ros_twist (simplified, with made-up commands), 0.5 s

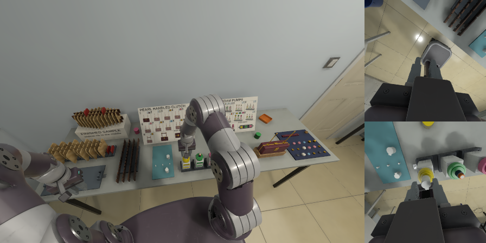R 424 -143 186, 1 1 -100, -10 -99 -1, 35. L 305 363 300, 0 0 -100, 31 -95 0, 22. Base. Camera 21 -18 915, 67 -17 -73, -24 -97 0

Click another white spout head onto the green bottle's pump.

right_twist: {linear: {x: -0.003, y: 0.070, z: 0.015}, angular: {x: -0.02, y: -0.01, z: 1.65}}
right_gripper: {position: 0.035}
left_twist: {linear: {x: 0.000, y: 0.000, z: 0.000}, angular: {x: 0.00, y: 0.00, z: 0.00}}
left_gripper: {position: 0.022}
cmd_vel: {linear: {x: 0.000, y: 0.000}, angular: {z: 0.000}}
